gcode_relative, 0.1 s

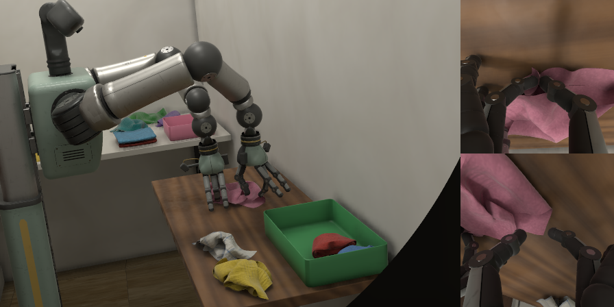R 553 -145 46, -3 -1 -100, 66 -75 -1, 28, tips 0 -24 145, 23 102 129, 0 22 147, -23 100 131. L 462 -55 18, 7 -2 -100, 25 97 0, 0, tips 0 11 144, 23 -78 145, 0 -6 144, -23 -77 145. Base. Camera -3 -1859 686, 27 92 -27, 95 -30 -9

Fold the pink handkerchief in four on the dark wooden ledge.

T1 G91 G1 X-0.5 Y0.5 Z-0.7 A0.2 B-0.2 C2.2 S28.3
T2 G91 G1 X0.0 Y0.0 Z0.0 A0.0 B0.0 C0.0 S0.3
